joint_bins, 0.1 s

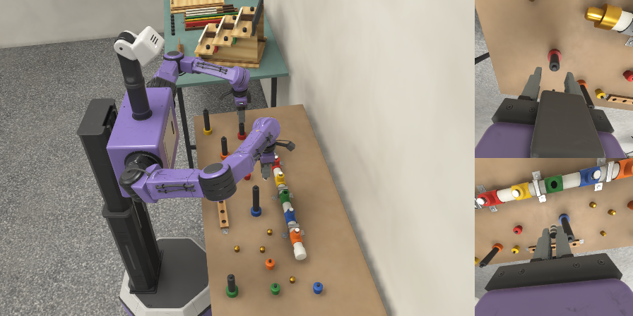R joints 112 24 71 98 81 94 32, 471 -42 989, -1 0 -100, 15 -99 0, 14. L joints 153 100 25 128 -59 -116 80, 372 376 926, 0 0 -100, 15 -99 0, 48. Torso joints 744. Base. Camera 435 -1176 2146, -4 72 -69, 100 2 -4

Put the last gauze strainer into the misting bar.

122 122 126 113 128 126 120 29 128 128 128 128 128 128 128 130 128 128 128 128
